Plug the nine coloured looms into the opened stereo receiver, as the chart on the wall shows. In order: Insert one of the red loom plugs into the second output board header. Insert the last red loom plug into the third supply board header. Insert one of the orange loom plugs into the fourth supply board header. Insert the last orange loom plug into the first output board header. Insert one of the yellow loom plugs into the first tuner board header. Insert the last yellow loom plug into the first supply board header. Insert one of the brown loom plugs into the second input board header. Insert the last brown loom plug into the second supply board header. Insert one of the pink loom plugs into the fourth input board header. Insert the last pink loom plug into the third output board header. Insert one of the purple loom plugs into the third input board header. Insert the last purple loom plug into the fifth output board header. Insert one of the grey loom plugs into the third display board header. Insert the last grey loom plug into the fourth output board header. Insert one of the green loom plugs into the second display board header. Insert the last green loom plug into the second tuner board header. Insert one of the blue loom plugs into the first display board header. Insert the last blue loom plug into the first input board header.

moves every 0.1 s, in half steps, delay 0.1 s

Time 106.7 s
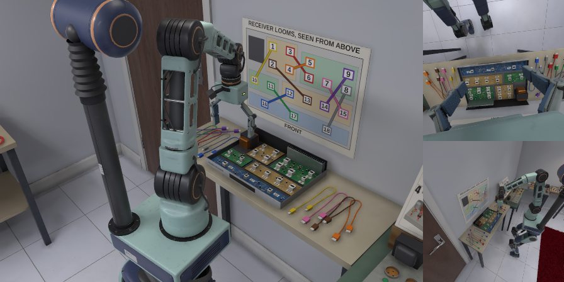C533 R505683551500600501423500563138e476575476

hold
R500494500
R500482500e500482500
R500466500e501464501
R500454500e500456500
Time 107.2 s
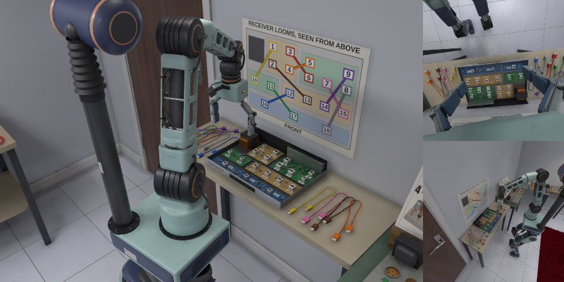C533 R505680551500600501423500563138e476574476

R500448500e499458496
R500452500e499458499
R500460500e500458500
R500462500e501458501
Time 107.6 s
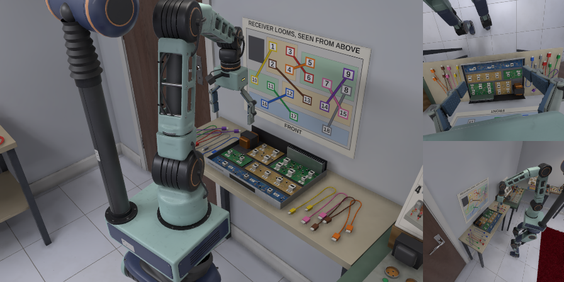C533 R505669550500600501423500563138e475564476

R500462500e501458501
R500470500e503460506
R500486500e501476504
hold
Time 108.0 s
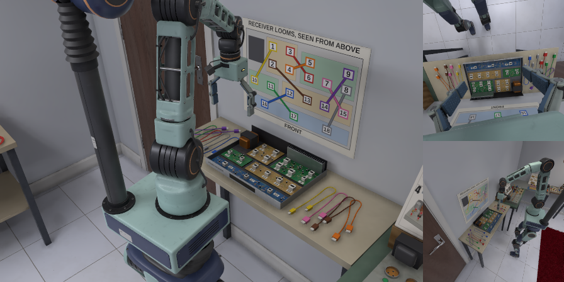C533 R505662551500600501423500563138e476555476

hold
hold
hold
hold
B500503498
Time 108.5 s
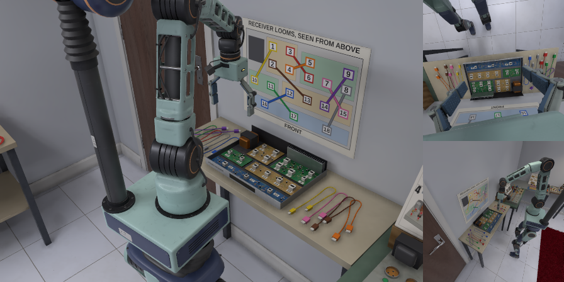C533 R505662550500600501423500563138e476554476

B499509493
B497517488
B496524484
B496528481
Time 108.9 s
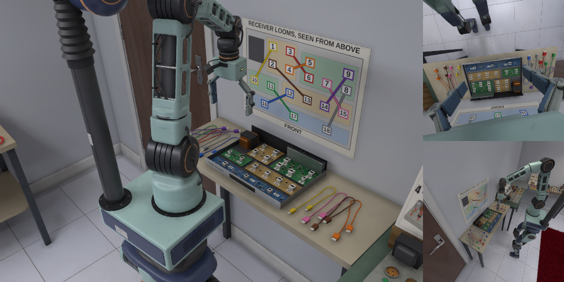C533 R503662552500600501424499565138e473554478

B497531478
B496533476
B496533477
B496531478
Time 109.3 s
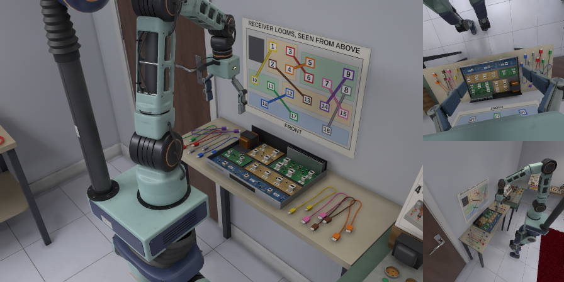C533 R498662557500600501429500570138e464554485

B496529480
B497524483
B498518487
B499511492
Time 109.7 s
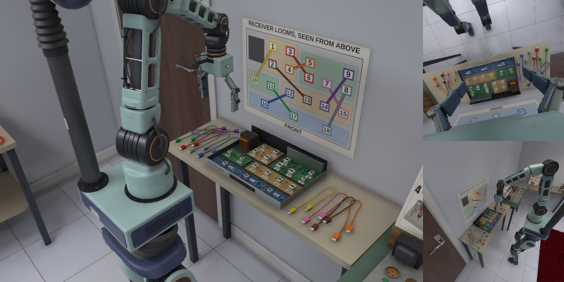C533 R494662561500600501433500574138e455554492

hold
hold
hold
hold
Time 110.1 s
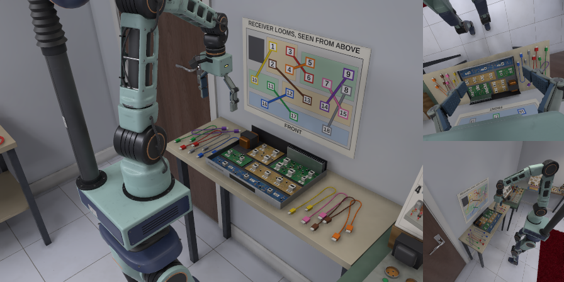C533 R494662562500600501434500575138e453554493

hold
R500500500500458500460
R500500500500414500460
R500500500500400500460
